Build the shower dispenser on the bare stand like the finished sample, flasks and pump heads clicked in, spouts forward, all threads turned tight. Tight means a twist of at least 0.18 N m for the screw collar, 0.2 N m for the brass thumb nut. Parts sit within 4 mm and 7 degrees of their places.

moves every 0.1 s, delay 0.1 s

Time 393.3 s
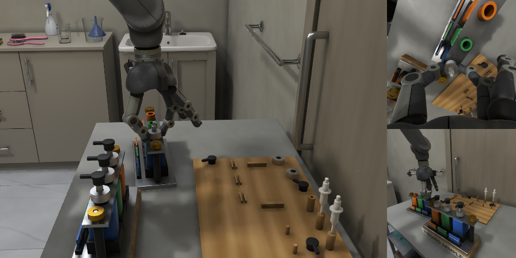C525 R477600465503600502582497557026t500474676i530607670m500523677r470607671e407461446

Ri500494503r500497501
Ri500495502r500498501
R500499500500501500500i500498501r500498501
Ri500497501r500496502
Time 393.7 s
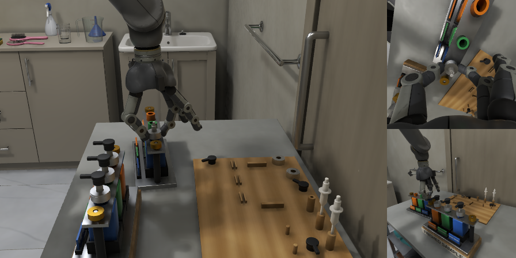C525 R477600465503600501588497548026t500474676i530599675m500523677r470602673e406461448

R500499500500505500500i500496502r500497501
R500499500500513500500i500497501r500498501
R500499500500514500500i500497501r500497501
hold
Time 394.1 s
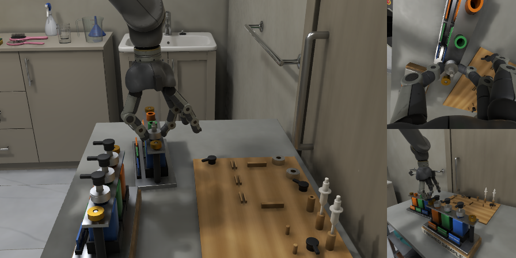C525 R477600465503600501593497538026t500474676i530596676m500523677r470599675e406462449

hold
R501499500500509500500r500498501
R501499500500516500500
R500499500500512500500
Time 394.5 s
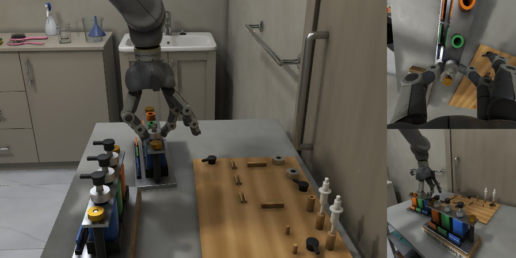C525 R477600465503600500596497528026t500473676i530594676m500523677r470596676e406462450

hold
hold
R500499500500509499500
R500499500500516499500
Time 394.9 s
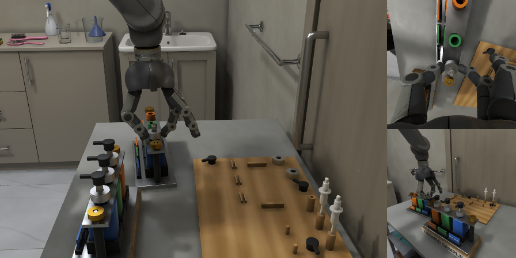C525 R477600465503600500598497521026t500473676i530594676m500523677r470595676e405462451

R500499500500512500500
hold
R501500499500502500500
hold
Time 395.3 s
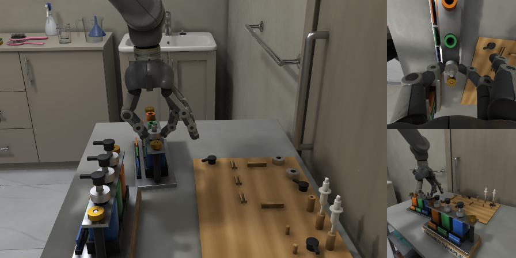C525 R477600466504600500600496508027t500473676i530594676m500523678r470595676e404462452

R500500499500503500500
R500500499500509500500
R500499499500514500500
R500500498500510500500
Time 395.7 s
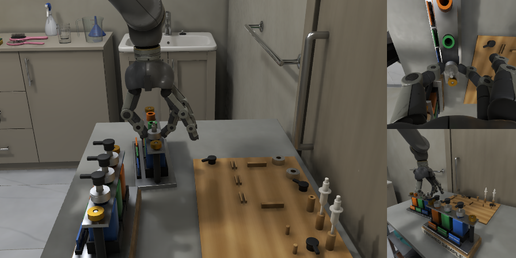C525 R477600466504600500600496500026t500474675i530594676m500523678r470595676e404462453

R500500497500504500500
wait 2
R500500497t500514495m500478492
R500500498t500499500m500499500
Rt500498500m500501500
R500500498t500498500m500502500
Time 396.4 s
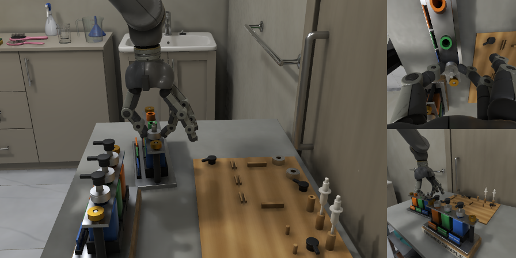C525 R477600466504600500600496494027t500473675i530594676m500524678r470595676e404463454

R500499499t500497500m500503500
R500497499t500495500i500509496m500506500r500509496
R500492500t500495500i500517491r500517491
R499489500i500520488r500522486
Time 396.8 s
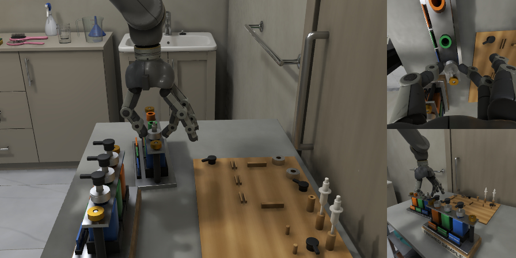C525 R477599466504600500600496493035t500469676i530596676m500527678r470596676e404462453

R499491500t500499500i500516489r500518487
Ri500514489r500512491
R500499500i500510492r500508493
Rr500505496
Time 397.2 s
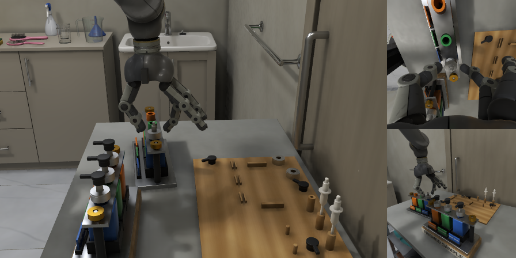C525 R477595466504600500600496493042t500466676i530617663m500531678r470619662e402461452

Ri500504498r500503497
R500500500i500502498
hold
hold
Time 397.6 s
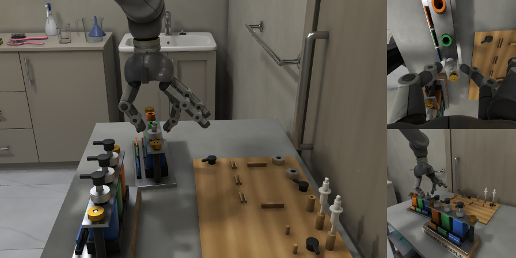C525 R477595466504600500600496493042t500466676i530624657m500531678r470624658e402461452

R500497499500493500500m500499500
R500494498500483500500t500505499i500500501m500492498r500499502
R500495498500471500500t500502500i500501500m500498500r500501500
R500498499500461500500t500507498i500497503m500490497r500497503
